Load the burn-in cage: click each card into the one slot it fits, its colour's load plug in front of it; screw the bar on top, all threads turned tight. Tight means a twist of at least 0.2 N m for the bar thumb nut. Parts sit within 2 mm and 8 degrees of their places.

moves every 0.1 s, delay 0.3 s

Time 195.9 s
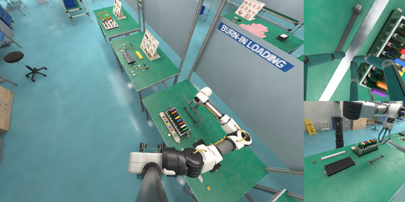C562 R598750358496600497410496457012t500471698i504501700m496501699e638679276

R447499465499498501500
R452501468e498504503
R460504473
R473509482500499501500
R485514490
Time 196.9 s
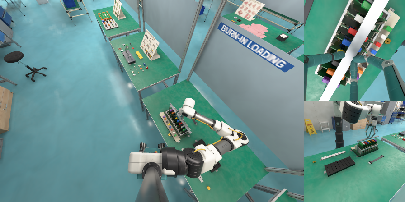C562 R567755337495600496412494453012t500471698i504501700m496501699e637684277

hold
hold
R499499500
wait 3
R499503498
R500507497
R500510497
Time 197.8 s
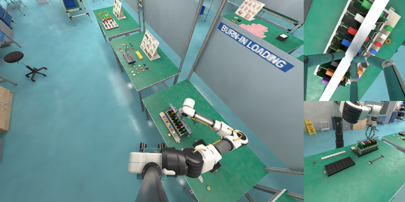C562 R567756338495600496412493453012t500471698i504501700m496501699e637684277

R499509498
R498505499
R498502499
hold
hold
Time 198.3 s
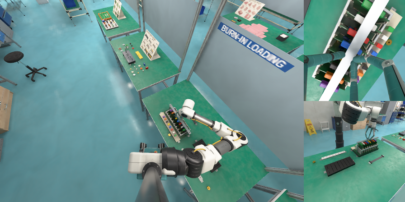C562 R567759337495600496412493453012t500471698i504501700m496501699e637685277

hold
R499503499
R499508499
R499511499
R499510499
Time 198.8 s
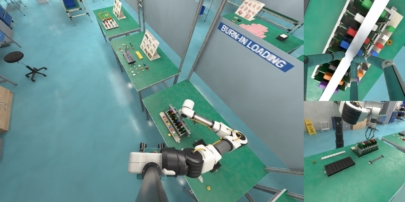C562 R567760337495600496412493453012t500471698i504501700m496501699e637685277

R499507499
hold
hold
hold
Rt500507499i488494495m512494495
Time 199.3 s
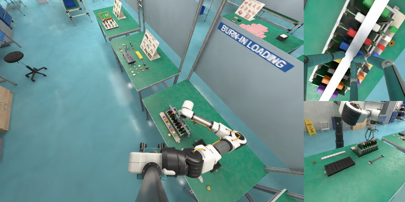C562 R567764337495600496412494453012t500471698i504501700m496501699e636687276

R498498499t500501500i500500501m500500501
Rt500499500i501500500m499500500
Rt500499500i501501500m499501500
Rt500499500i501501499m499501499
R499497499t500498499i502501499m498501499
R499491499t500490500i510506499m490506499
R499484499t500485501i518511500m481512500
R499475499t500485501i523514500m477514500
R499470499t500493501
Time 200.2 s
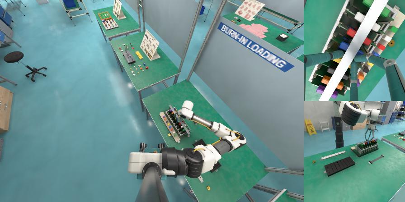C562 R567763337495600496412494453024t500464698i509504700m491504699e636686276

R499471499t500499500
R499478499t500503500i502502500
R499486499t500504500
Rt500504500
Rt500504500
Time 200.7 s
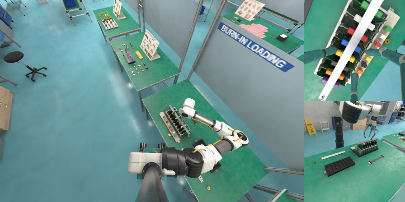C562 R567753337495600497412494453068t500452699i532518700m468518699e637683277

Rt500504500
Rt500504500
Rt500504500 B500500499
Rt500504500 B497506493
B493517480
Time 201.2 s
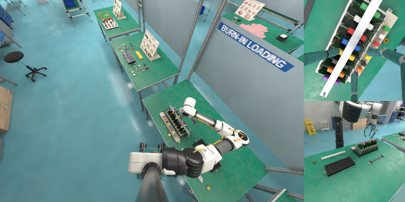C562 R567751337495600496412494453064t500459700i532518700m468518699e637682277

B489531466
B485543454
B482552444
B480557437
B480560433
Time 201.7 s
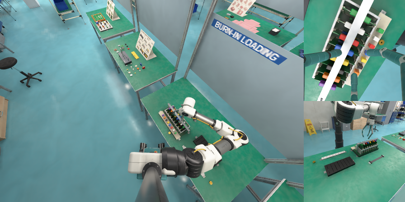C562 R563752337494600496412493453061t500463700i532518700m468518699e631683278

B480559433
B481555437
B482549444
B485541453
B489530465
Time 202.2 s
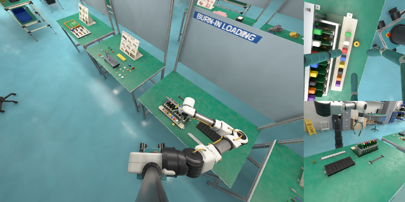C562 R566751338495600497412494453061t500463700i532518700m468518699e637683279

B494517480
hold
hold
hold
hold
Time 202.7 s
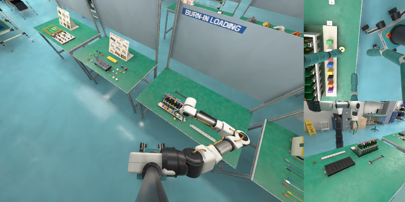C562 R570751338495600497412494453061t500463700i532518700m468518699e642682277

hold
hold
hold
hold
hold
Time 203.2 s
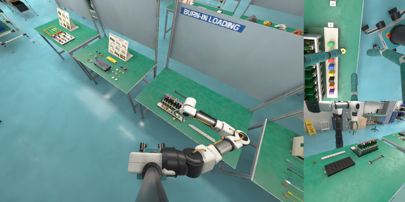C562 R567751337494600496412493453061t500463700i532518700m468518699e637682277

hold
R499489499t500502500i498499500m501500500
R501479498t500507500i493496500m506497500
R510472494t500512500i490494500m510494500
R521474488500499500500t500502500i498499500m502499500
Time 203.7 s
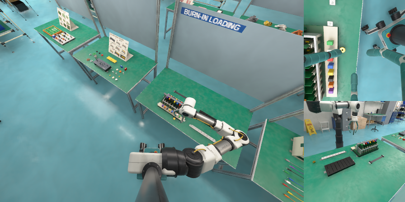C562 R567751337495600496412494453060t500463700i531518700m468518699e637682277

R539482479500498499500t500511497i486492496m513492497
R554490472501497499500t500503500i497498500m502499500
R565496466501496499500t500501500i498499500m502499500
R570498463501496499500t500512497i486492495m515491495
R572498462501496499500t500500501i502501501m500500501
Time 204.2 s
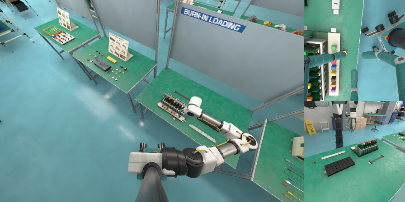C562 R579742331495600497413494451030t500477698i517510698m481511698e643671265

R573498463501496499500
R573498463500496499500t500493502i510506503e491446437
R573498463501496499500
R573498462501496499500
R574498462501496498500
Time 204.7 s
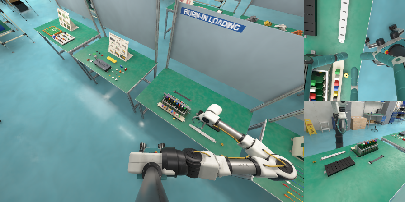C562 R610742317496600498416496446034t500476700i520512700m480511700e645645236

R574498462500496498500
R573498462500496498500e487482473
R573498463501496498500
R573498463501496498500
R573499463501497498500
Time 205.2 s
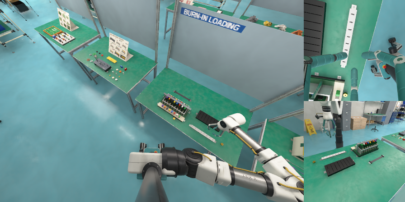C562 R643742302497600499419497441035t500476699i521512699m479512700e638631219

R572500464500497498500
R564506467500497498500
R553515472500497498500
R536533481
R521551490500498499500
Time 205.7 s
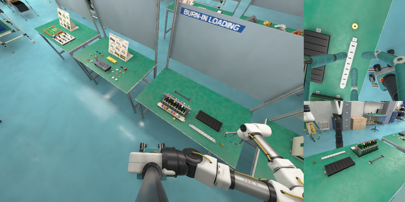C562 R675743287499600500422499437035t500476699i521512699m479512700e635629213

R508567496500499499500
R502576499
R499579499
R499578499
R498571499
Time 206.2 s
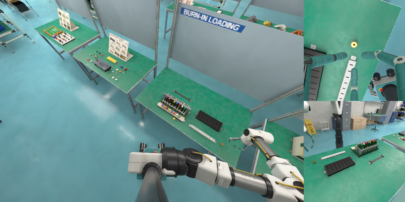C562 R685765282499600500424499435035t500476699i521512699m479512700e640637221

R499560500
R498544500
R498530500
R498516500
hold
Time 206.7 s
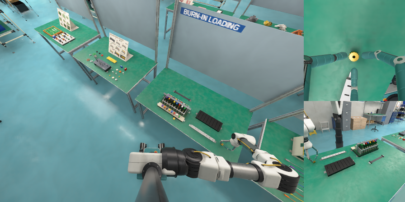C562 R685795282499600500424500435035t500476699i521512699m479512700e644651235

hold
hold
hold
hold
R497498500
R496498500
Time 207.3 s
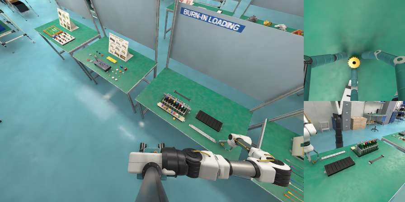C562 R685799282500600500424500435035t500476699i521512699m479512700e645654237

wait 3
Rt500502500i498499500m502499500
Rt500505500i496497500m505497500
hold
Rt500505500i496498500m505497500
Rt500505500i496498500m505497500
